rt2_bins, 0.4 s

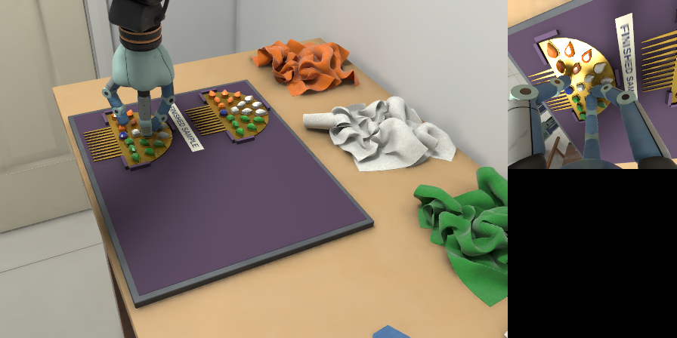R 447 320 837, -2 3 -100, 68 -73 -4, 25, tips 0 -44 145, 8 4 146, -8 3 146. Base. Camera 278 -388 1335, 36 69 -63, 90 -43 3

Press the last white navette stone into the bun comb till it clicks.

0 127 128 140 128 128 128 252 128 130 128 126 127 127 130 127 127 128 128 128
